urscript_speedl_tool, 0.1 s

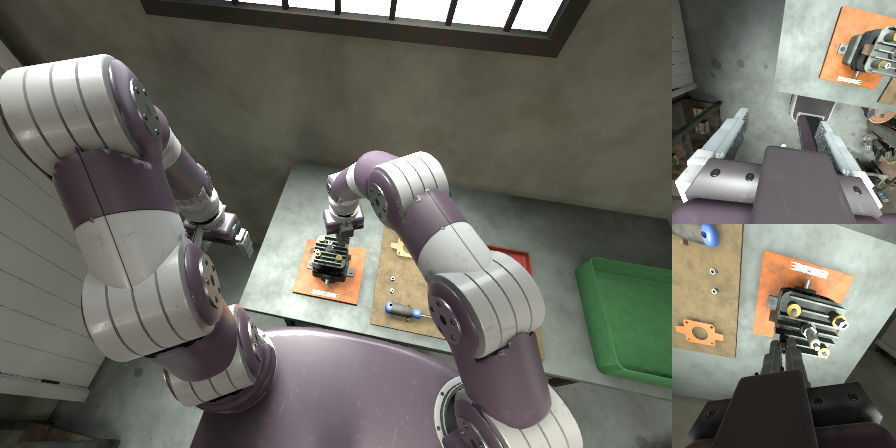R 20 745 441, 0 100 0, -98 0 -21, 10. L -249 632 346, 0 100 0, 98 0 -21, 94. Base. Camera 1721, 0 84 55, 100 0 0

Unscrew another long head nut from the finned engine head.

speedl(in_tool([0.000, 0.000, 0.000, 0.00, 0.01, 2.10]), a=5) # right
rq_move(188) # right
speedl(in_tool([0.000, 0.000, 0.000, 0.00, 0.00, 0.00]), a=5) # left
rq_move(0) # left
set_base([0.000, 0.000, 0.00])
